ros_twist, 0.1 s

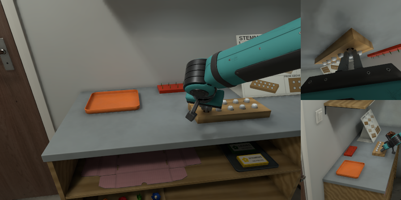R 554 -15 840, 43 -55 -72, 79 61 0, 15. Camera 107 411 1155, 82 -37 -43, -42 -91 -3

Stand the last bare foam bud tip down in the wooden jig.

twist: {linear: {x: -0.006, y: -0.006, z: -0.006}, angular: {x: 0.00, y: 0.00, z: 0.00}}
gripper: {position: 0.028}
